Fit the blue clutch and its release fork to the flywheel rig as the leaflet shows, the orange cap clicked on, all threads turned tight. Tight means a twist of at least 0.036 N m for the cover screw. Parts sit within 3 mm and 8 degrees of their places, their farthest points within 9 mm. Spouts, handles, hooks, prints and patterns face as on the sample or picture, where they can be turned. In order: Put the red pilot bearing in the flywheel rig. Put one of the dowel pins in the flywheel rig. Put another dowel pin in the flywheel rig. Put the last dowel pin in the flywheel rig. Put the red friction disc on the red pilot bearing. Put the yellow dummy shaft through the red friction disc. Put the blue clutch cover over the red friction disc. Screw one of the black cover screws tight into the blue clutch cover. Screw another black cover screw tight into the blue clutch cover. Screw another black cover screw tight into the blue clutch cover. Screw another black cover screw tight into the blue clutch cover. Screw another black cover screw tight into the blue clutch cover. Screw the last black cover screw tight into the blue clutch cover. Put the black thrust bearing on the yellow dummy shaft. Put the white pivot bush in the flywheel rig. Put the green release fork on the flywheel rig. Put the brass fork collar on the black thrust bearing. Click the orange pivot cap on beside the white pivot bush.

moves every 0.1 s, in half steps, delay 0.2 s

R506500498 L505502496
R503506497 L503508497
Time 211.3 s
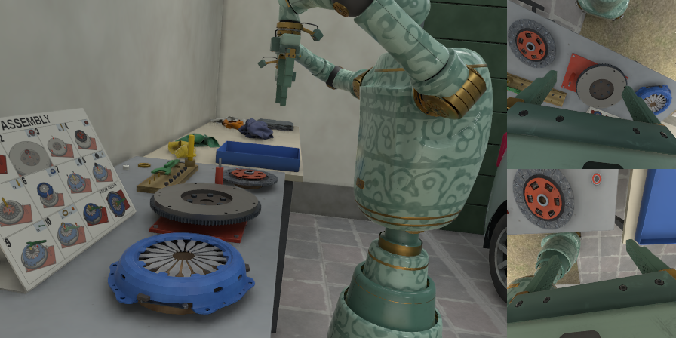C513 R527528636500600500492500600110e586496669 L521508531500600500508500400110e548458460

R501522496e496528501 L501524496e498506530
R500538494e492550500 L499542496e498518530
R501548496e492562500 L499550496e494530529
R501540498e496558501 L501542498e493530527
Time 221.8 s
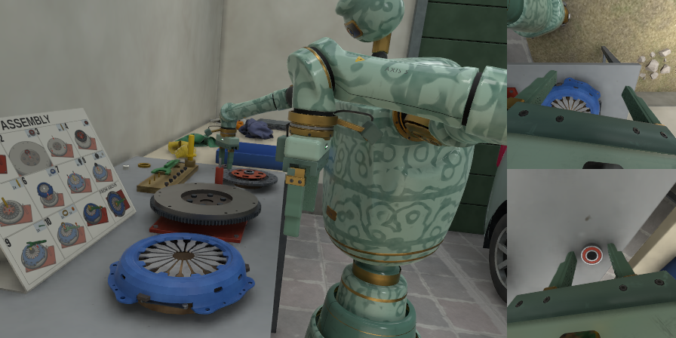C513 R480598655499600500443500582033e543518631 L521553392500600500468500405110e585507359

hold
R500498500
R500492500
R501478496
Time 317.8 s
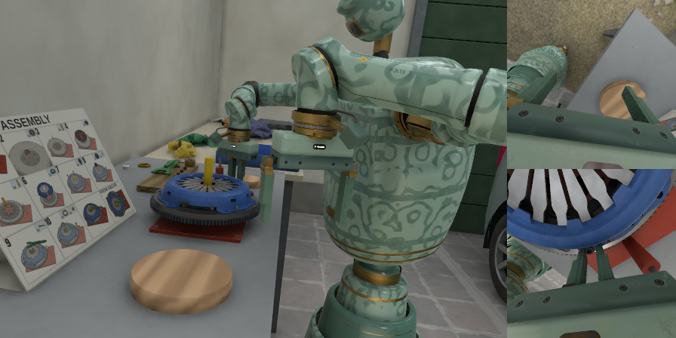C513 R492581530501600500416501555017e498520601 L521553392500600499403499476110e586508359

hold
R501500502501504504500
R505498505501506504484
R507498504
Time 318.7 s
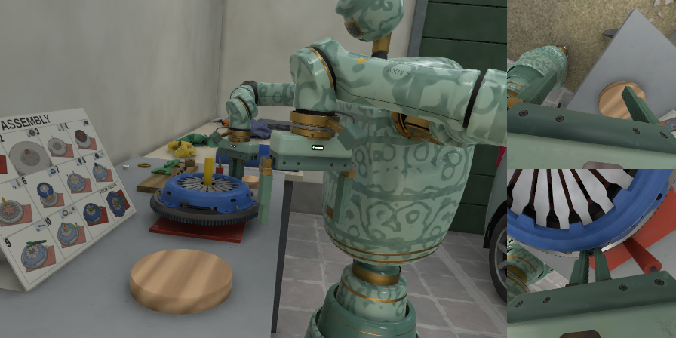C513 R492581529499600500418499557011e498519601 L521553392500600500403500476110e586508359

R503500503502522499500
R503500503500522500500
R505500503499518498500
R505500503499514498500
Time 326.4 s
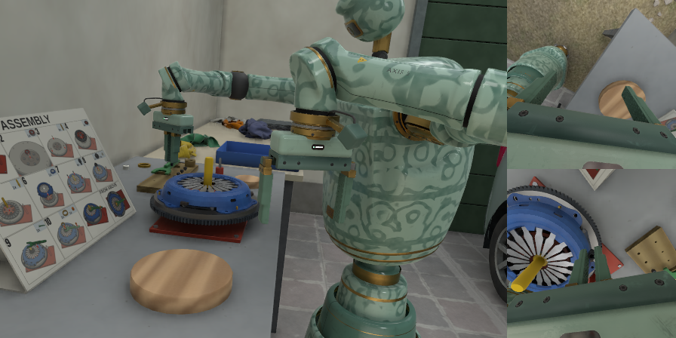C513 R449564512500600500421500561012e485511572 L521553392500600499403500476110e586508359

R520504395
R520512399500502500500
R517528412
R514542432
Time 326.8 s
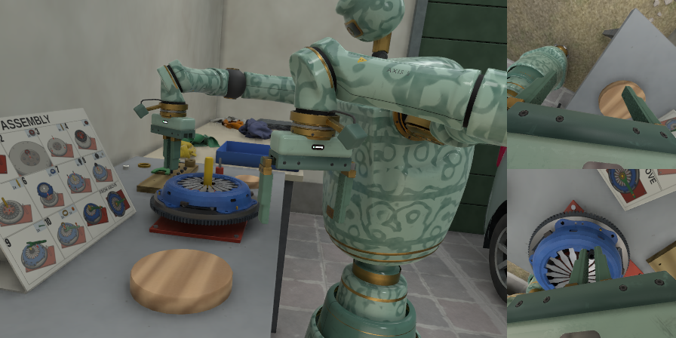C513 R452564490500600500422500562012e483511552 L521553392500600499403499476110e586508359

R508542462
R503534489
R501518502
R501508502
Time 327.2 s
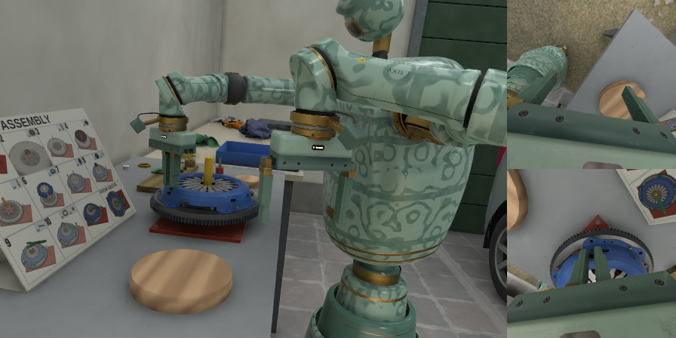C513 R455572478500600501422500563012e484515543 L521553392500600499403500476110e586508359

hold
hold
R500512500
R498522501
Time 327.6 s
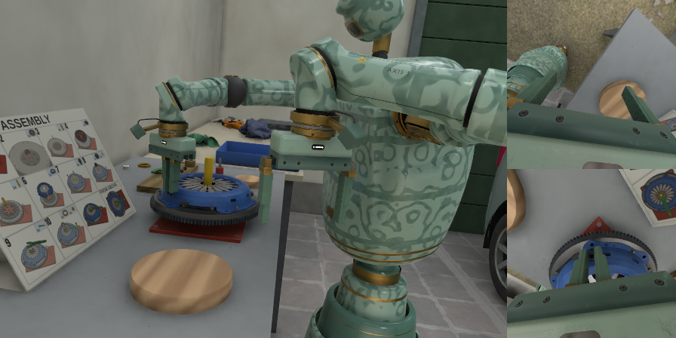C513 R455573478500600500422500563012e484516543 L521553392500600499403499476110e586508359

R498526501498502501500
R500522500
R502518499
R500516500
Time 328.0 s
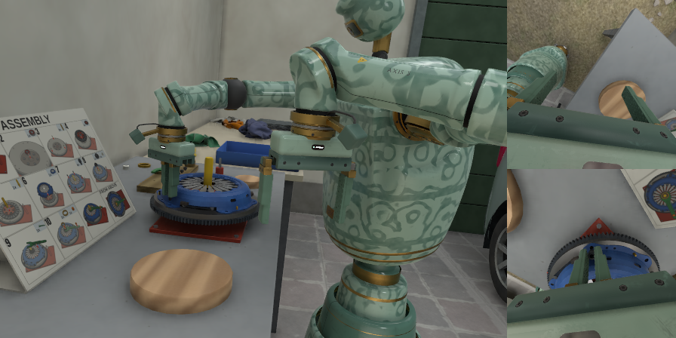C513 R454577478500600500423500563012e484518544 L521553392500600500403500476110e586508359

R500514500
R500514500
hold
hold
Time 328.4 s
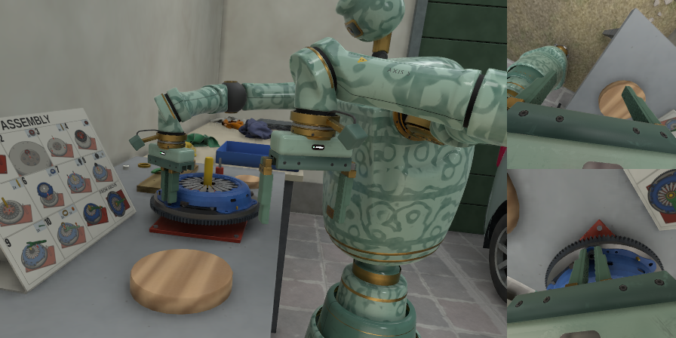C513 R454580478500600499423500563012e484520543 L521553392500600499403499476110e586508359

hold
hold
R502504499500500500510
R502504499500500500504
R493504498
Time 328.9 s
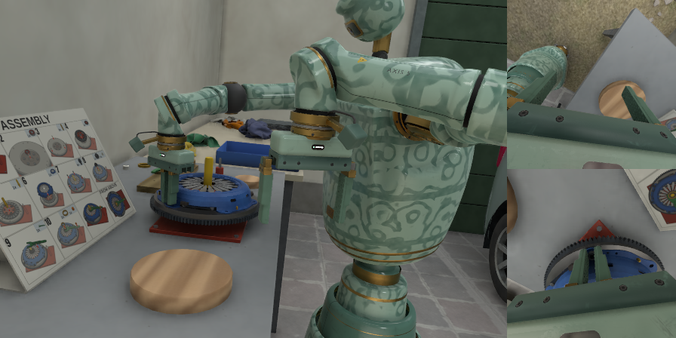C513 R454580478500600500423500563012e484520543 L521553392500600499403499476110e586508359

R478500496
R482500488
R502500485
R518502491
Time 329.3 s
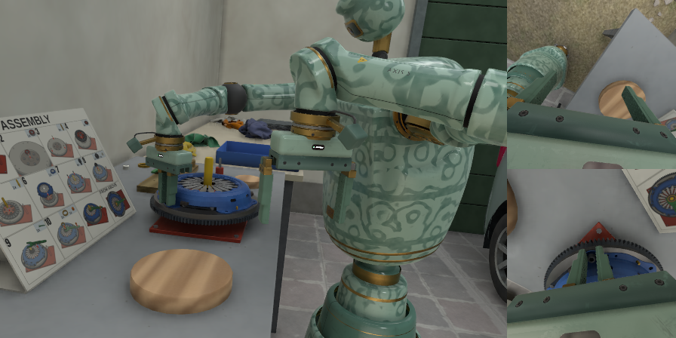C513 R452581477500600499422501563017e485521540 L521553392500600499403499476110e586508359

R522502511
R513502523
R505502524
R489502511
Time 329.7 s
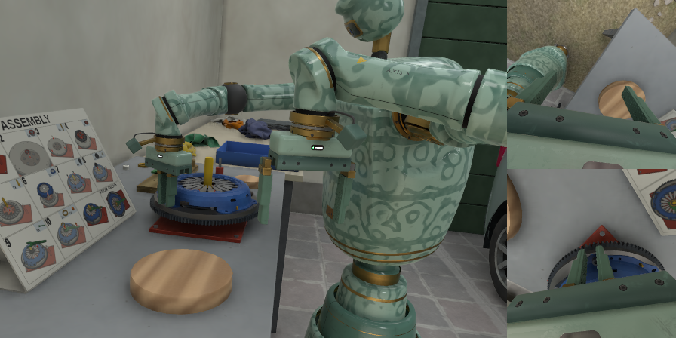C513 R454581477499600500422499563016e484520543 L521554392500600500403500476110e586508359

R477502492
R481502485
R499502482
R518502491
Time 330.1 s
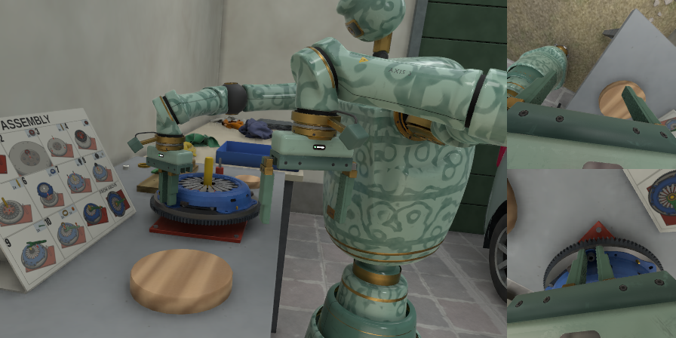C513 R452581477500600499422501563016e485521540 L521553391500600500403499476110e586508359

R525500509
R513500523
R502500522
R486502510
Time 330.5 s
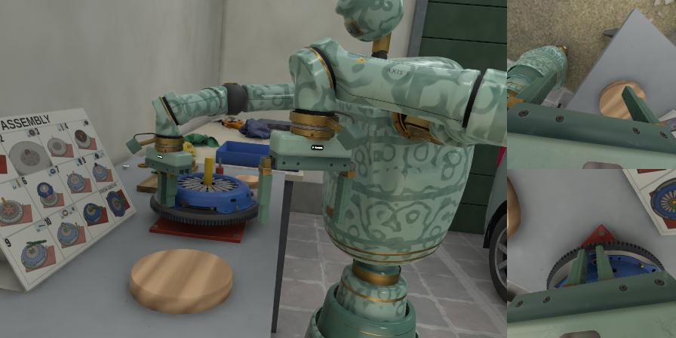C513 R454581477499600500423499563017e484521543 L521554392500600500403500476110e586508359

R477504492
R481502485
R501502481
R518502491
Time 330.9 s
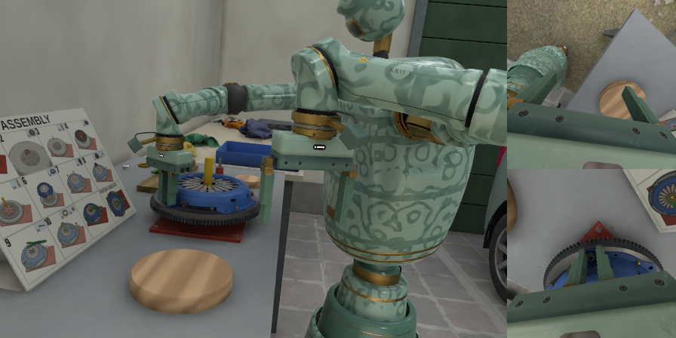C513 R452581477500600499422501563017e485521540 L521553391499600500403499476110e586508359

R524502510
R513502523
R502502522
R486502510
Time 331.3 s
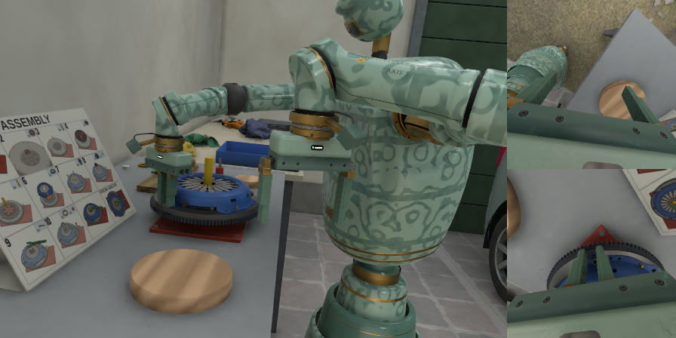C513 R454581477499600500423499563016e484521543 L521554392500600500403500476110e586508359

R477502492
R481502485
R499502482
R518502491
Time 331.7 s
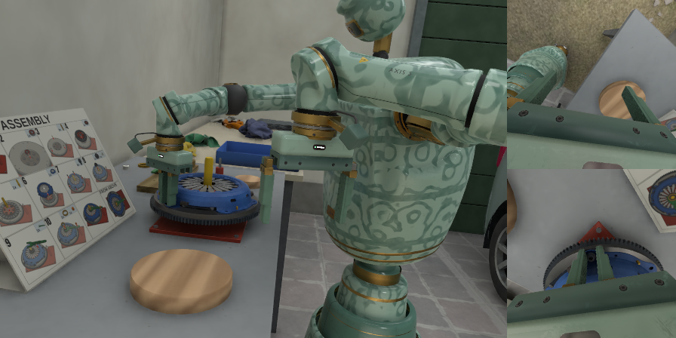C513 R452581477500600499422501563017e485521540 L521553391500600500403499476110e586508359

R524500510
R513500523e494488529
R502500522
R486500510
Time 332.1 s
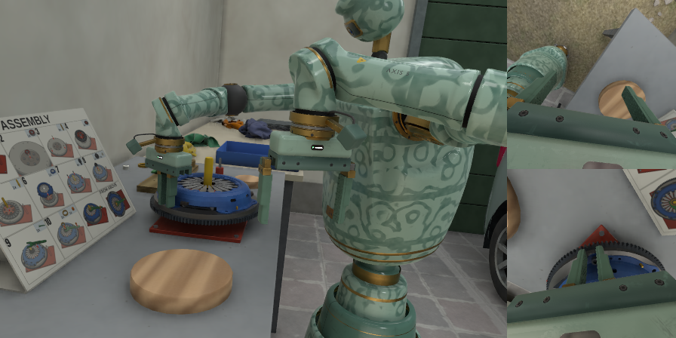C513 R454581477499600500423499563016e484520543 L521554392500600500403500476110e586508359

R477504492
R481504485
R501504481
R518502491
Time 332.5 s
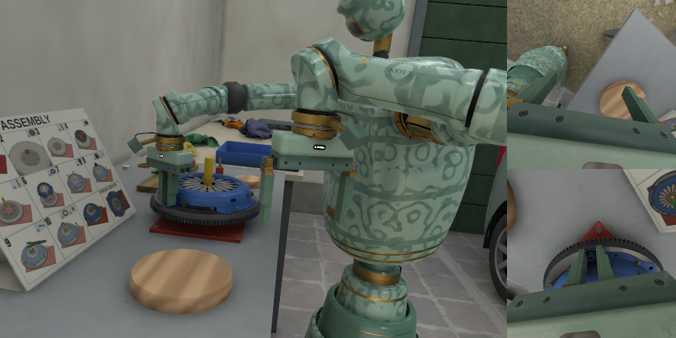C513 R452581477500600499422501563017e485520540 L522553391500600500403499476110e586508359

R524500510
R515500523
R502500522
R486502510
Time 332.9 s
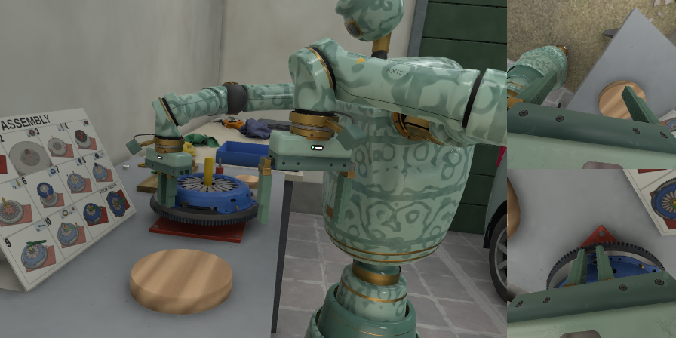C513 R454582477499600500423499563017e484520543 L521554392500600500403500476110e586508359

R475504492
R481504485
R501502483
R518502491
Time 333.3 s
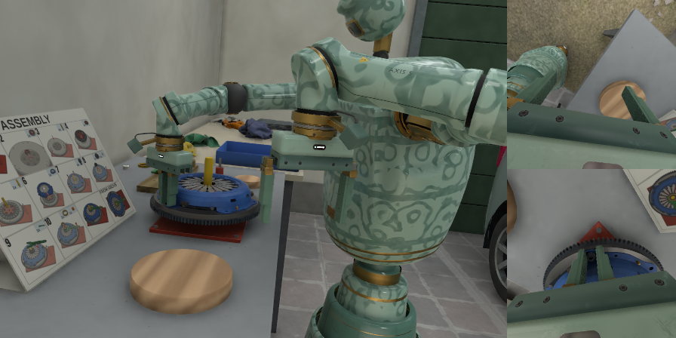C513 R452581477500600499422501563017e485521540 L522553391499600500403499476110e586508359

R523500508
R514500521
R502500522
R486500510
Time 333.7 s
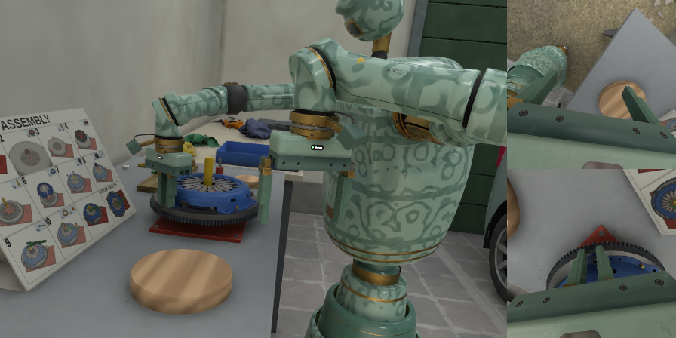C513 R454582477499600500423499563017e484520543 L521554392500600500403500476110e586508359

R477504492
R481502485
R501502481
R518502491
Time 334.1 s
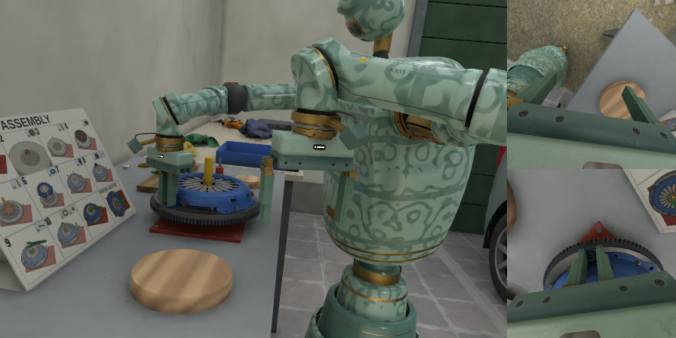C513 R452581477500600499422501563017e485521540 L521553391499600500403499476110e586508359

R524502510
R513500523
R502500522
R488500510
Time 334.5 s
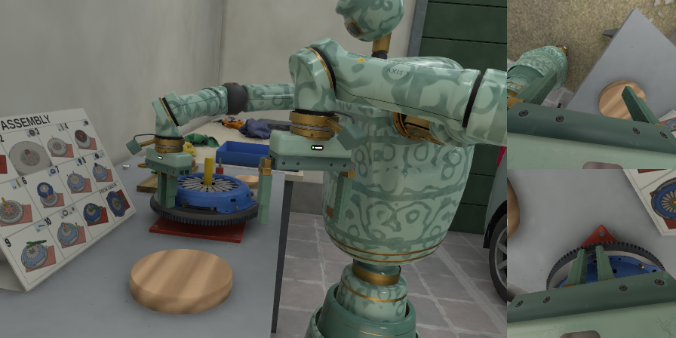C513 R454582477499600500423499563016e484520543 L521554392500600500403500476110e586508359

R479502493
R486502485
R500502485
R514502492
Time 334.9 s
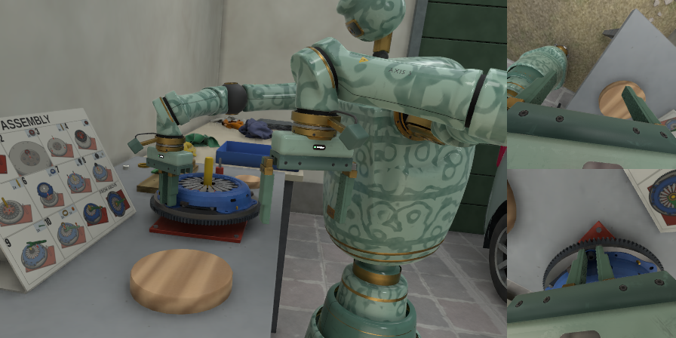C513 R453581477501600499422501563017e485521541 L521553392499600500403499476110e586508359

R521502507
R513502517
R501502518
R489500511
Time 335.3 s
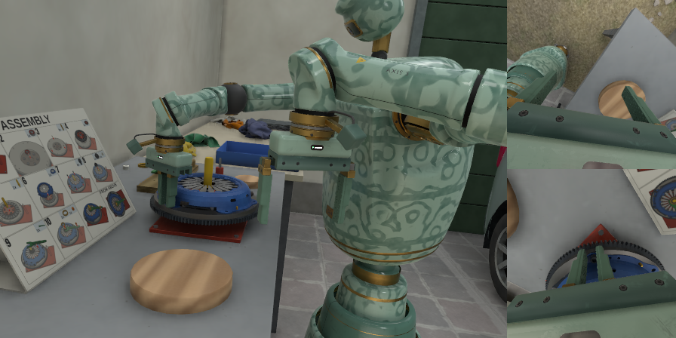C513 R454582477499600500423499563016e484521543 L521554392500600500403500476110e586508359

R482502495
R486502487
R500502484
R512502492
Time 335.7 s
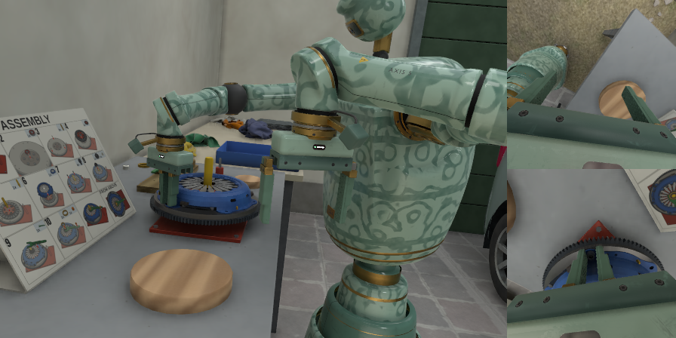C513 R453581477501600499422501563017e485521541 L521553392499600499403499476110e586508359

R518500505
R518500512
R515500508
hold
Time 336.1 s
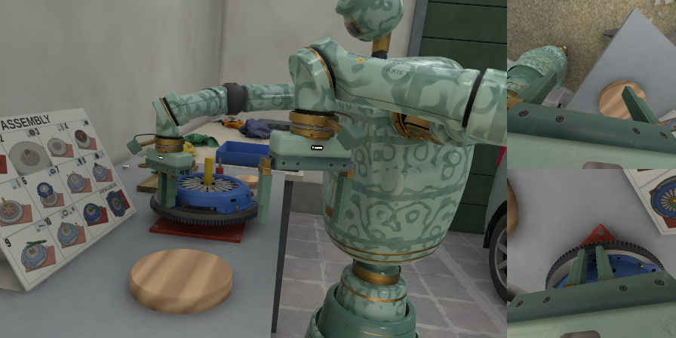C513 R454581477499600500423499563017e484521543 L521554392500600500403500476110e586508359

R508502498
hold
R503500497499498498500
R495498497499494498500
R493496498499494498484
